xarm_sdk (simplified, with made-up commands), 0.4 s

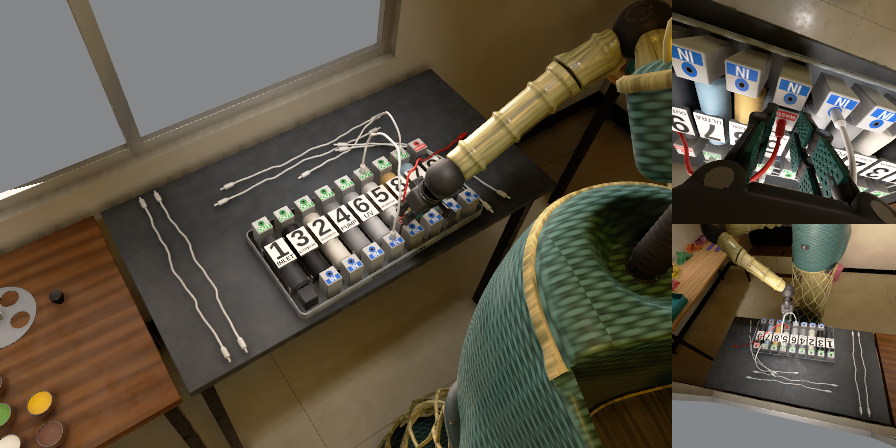R 584 67 128, 32 13 -94, -36 93 0, 27. Base. Camera -213 464 1295, 56 -14 -82, -22 -98 2
arm.set_servo_cartesian([583.6, 67.5, 127.6, 179.8, 20.3, -159.1])
arm.set_gripper_position(207)
base.move(0.0, 0.0, 0.0)

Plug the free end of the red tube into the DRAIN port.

arm.set_servo_cartesian([588.1, 31.8, 169.3, 180.3, 13.3, -150.4])
arm.set_gripper_position(230)
base.move(-0.1, 0.0, 0.0)
